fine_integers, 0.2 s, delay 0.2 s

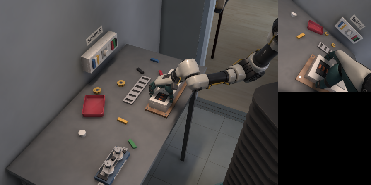R 380 -410 60, 0 0 -100, 70 -71 0, 80, tips 15 -1 125, 24 94 126, 7 94 125, -10 43 56, -22 41 51. Base. Camera 789 535 1042, -22 -70 -68, -95 30 0
37993,-40980,5997,29036,11899,-20,8033,1540,-113,12483,2365,9410,12602,666,9430,12532,-973,4293,5605,-2181,4132,5087,0,0,0

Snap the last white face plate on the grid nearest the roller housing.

37984,-40983,5973,29068,11935,-28,9600,1512,-937,12369,2355,10188,12594,661,10305,12531,-973,4293,6005,-2081,3832,5387,6,2,0
